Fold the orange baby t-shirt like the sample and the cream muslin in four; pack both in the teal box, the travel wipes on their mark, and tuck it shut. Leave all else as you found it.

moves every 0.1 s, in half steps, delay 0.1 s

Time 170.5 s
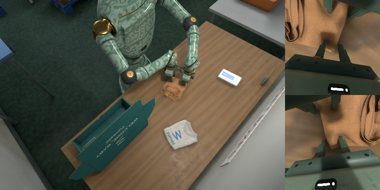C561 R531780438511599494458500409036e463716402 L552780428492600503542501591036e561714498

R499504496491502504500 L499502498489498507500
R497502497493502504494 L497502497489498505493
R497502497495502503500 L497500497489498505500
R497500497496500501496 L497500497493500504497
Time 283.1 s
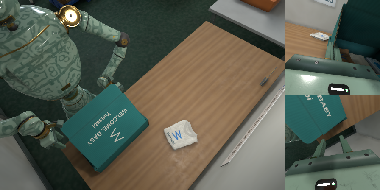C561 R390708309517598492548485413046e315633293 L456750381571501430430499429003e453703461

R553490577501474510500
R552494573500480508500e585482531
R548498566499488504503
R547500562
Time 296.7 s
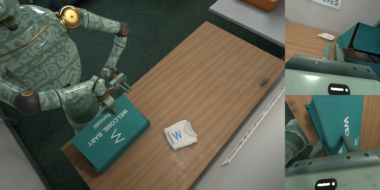C561 R438739363517597483568477431065e378651332 L460749398571501430430499429013e453698478

R498506501498500499500e500508500
Re501502502
hold
hold
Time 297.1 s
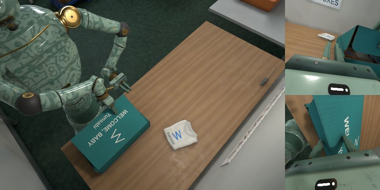C561 R438740363519596481568473431065e378653332 L460749398571501430430499429013e453698478

R500500500
R498502501499500498500
R498504501497500497500e497512495
R498508501495500497500e497520497
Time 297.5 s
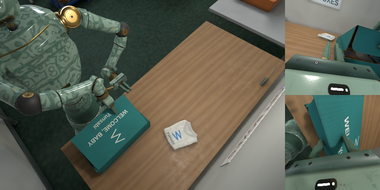C561 R437740363520596481567472431064e378652332 L460749398571501430430499429013e453698477

R497512503495500497500e498516499
R499512502497500495500e500514500
R499512502497500495500
R498510501495500495500
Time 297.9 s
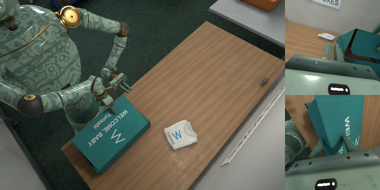C561 R437742364523595478566468432064e377656332 L460749398571501430430499429013e453698477

R496512501495498495500
R496512501495498495500e501514502
R499512502495500497500e498520501
R499510502495500497500e499520502
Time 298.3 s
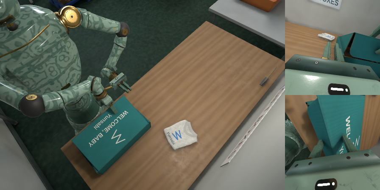C561 R436744364526593474565464434064e378657332 L460749398571501430430499429013e453698478

R498510501495500495500e498516501
R498512501495500495500e498516501
R498512501495500495500e498518501
R498510501495500495500e499518502
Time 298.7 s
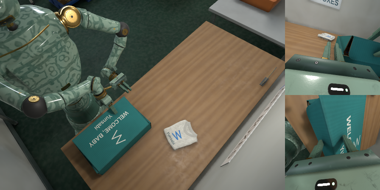C561 R436746365529591471564459435064e377661333 L460749398571501430430499429013e453698477

R498512501497500495500e499520502
R498512501497498495500e499520502
R498512501495500495500e496522501
R498510501495500495500e496522501
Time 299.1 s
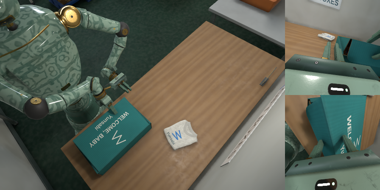C561 R436749365532589468563455436064e377665333 L460749398571501430430499429013e452698477

R500510500e496522501
R500508500497500497500e496520501
R499504498498500499500e496516499
Re498506501
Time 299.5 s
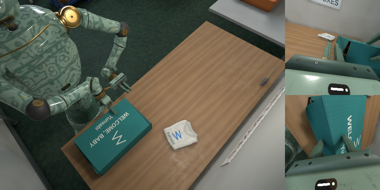C561 R435751366534588466561452437064e376669333 L460749398571501430430499429013e453698478

hold
hold
hold
hold
L504498499505502503500
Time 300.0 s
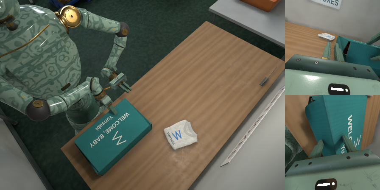C561 R435750365534588466561452437063e376670333 L460749398571501430430499429013e452698477

L510498499509502504504
L518496499516504506500
L522496498521504511504
L524496498526506514500
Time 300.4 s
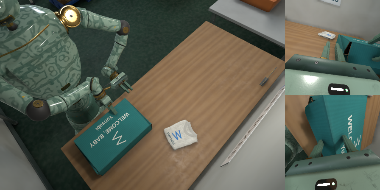C561 R435750365534588466561452437063e376670333 L462749398570508429428502430017e455694479

L526496495528508513505
L525494491532508512500
L520494489532508510505
L517494487533510508500
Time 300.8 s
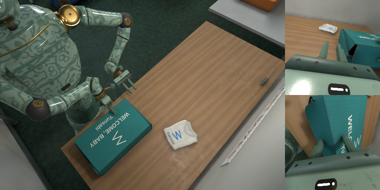C561 R435751365534588466561452437063e376670333 L468748397565529430425509435026e460684482

L517492487533512506505e520454497
R500500500 L517492487533512506500
L517494485533512506506
L517494485532512504500
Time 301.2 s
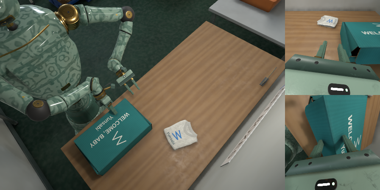C561 R435751365534588466561452437063e376670333 L471747394557549434419519444036e464674481

L517494485532514504505
L516498483532516504500
L516500481530520503505
L515500479528522503500
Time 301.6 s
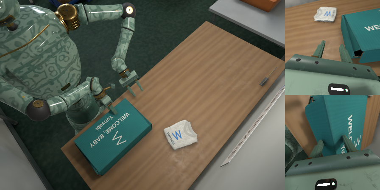C561 R435751365534588466562452438063e376670333 L475746391549566443413528459047e467668478

L513498478528522503505
L514498476528522503500
L512498474528520503505e512474460
L510500475528520503500e509482456
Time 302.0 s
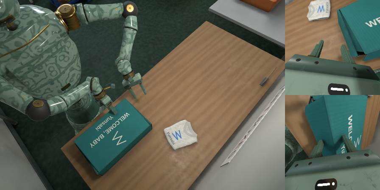C561 R435751366534588466562452438063e376670333 L478746386538578450407532480057e470661471

L510500475528522503504e508482452
L510498475528522503500e506484453
L506498476528522503505e504488453
L504500476524526504500e502490454
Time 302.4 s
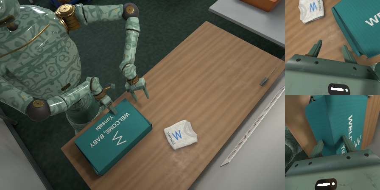C561 R435751366534588466562452438063e376670333 L481746381529588462405532501066e472657461

L502502475520528505504e501492456
L501502473518528506500e499492457
L499502473518530506504
L497504474518530506500
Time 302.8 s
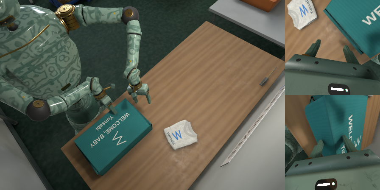C561 R435751366534588466562452437063e376670333 L482747375519594472407526525075e472655451

L497506474518530506505
L495508472518530506500
L495510472518530506503
L497510472518530506500
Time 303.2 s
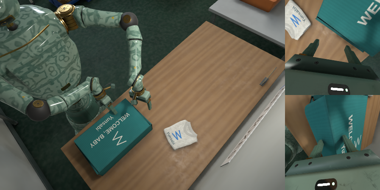C561 R435750365534588466562452438063e376670333 L481748369509598482414517548084e471656440

L497514474516528506500
L496518476512526507500
L496522478510524508503
L497518482508518506500
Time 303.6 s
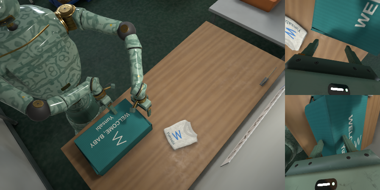C561 R435750365534588466562452437063e376670333 L481751364502600491424507564087e467661429

L497514488505512503500
hold
L500502500500502500500
hold
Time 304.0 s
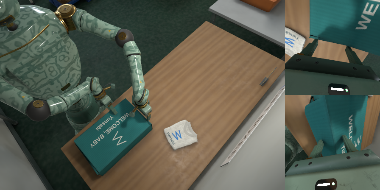C561 R435751365534588466562452437063e376670333 L480754361497600497432500574090e464665424

hold
hold
L500506500
L499516498
L498520499
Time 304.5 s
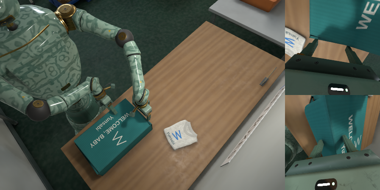C561 R435751365534588466562452437063e376670333 L480755361497600497433500574090e464665424

L498520499
L500518500
L500516500
L500516500
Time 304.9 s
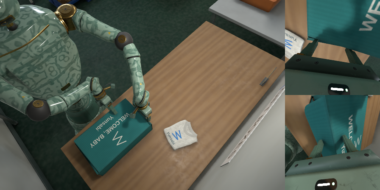C561 R435750366534588466561452437063e376670333 L480758361496600497433500574090e463668422

hold
L500514500
hold
L500512500
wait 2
R503500497
R505498497500502500500
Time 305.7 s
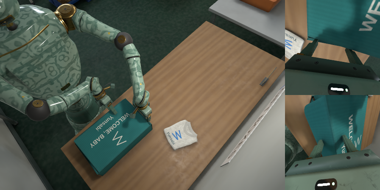C561 R435750366534588466562452438063e376670333 L480758361496600497433500574090e463669422

R507494494
R506492492500504500500
R508492492500504500500
R508490492500504500500
